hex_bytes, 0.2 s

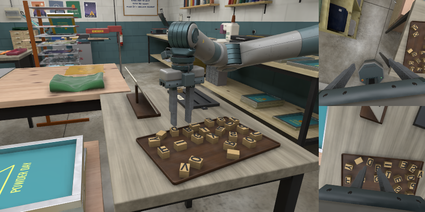R 67 297 659, 1 100 1, 91 -1 42, 41. L 364 143 315, 0 100 0, -64 0 77, 128. Base. Camera 361, 0 35 94, 100 1 0

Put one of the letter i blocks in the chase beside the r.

6437038458018087C9AE7800800800800800800000800800800
